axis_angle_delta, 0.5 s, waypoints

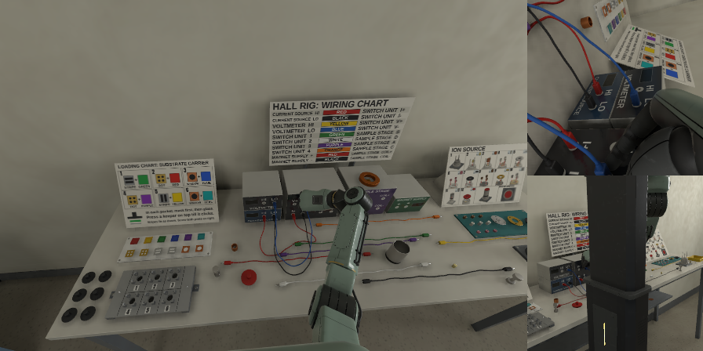R 261 673 130, 4 64 -76, -99 10 3, 2, tips 19 41 149, 22 71 151, 8 54 76, -13 52 67. Base. Head 86 42. Camera 36 84 841, 5 74 -67, 100 -7 0

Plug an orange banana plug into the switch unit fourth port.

position: 0.9 -3.1 3.1; rotation: -0.59 0.10 -0.80 10.0; gripper: 1.5; thumb: 0.0 -0.9 0.0; index: -0.2 0.9 -0.1; middle: 0.0 -0.1 0.7; ring: 0.0 -0.3 0.9
base: 0.0 0.0 0.0
